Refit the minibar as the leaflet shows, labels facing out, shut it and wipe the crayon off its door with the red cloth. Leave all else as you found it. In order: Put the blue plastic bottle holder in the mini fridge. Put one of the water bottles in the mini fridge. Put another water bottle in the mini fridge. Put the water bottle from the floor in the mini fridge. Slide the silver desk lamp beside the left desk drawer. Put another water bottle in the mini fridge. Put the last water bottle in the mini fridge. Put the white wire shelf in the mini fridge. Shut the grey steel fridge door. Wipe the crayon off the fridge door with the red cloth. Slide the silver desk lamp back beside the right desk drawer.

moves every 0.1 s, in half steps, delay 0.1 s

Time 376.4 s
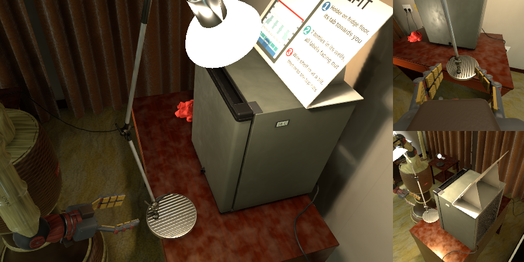C544 R453718383571547552559500419090e386585370

hold
hold
hold
hold
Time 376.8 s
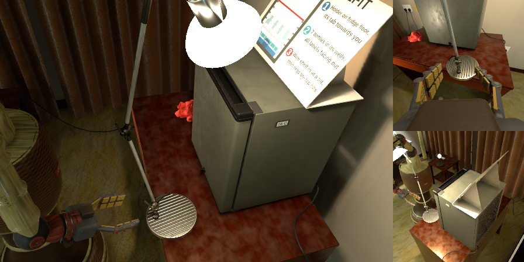C544 R453718382571547552559500419090e386585370

hold
hold
hold
hold
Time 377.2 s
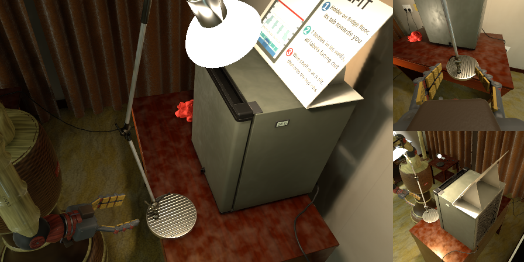C544 R453718383571547552559500419090e386585370

done
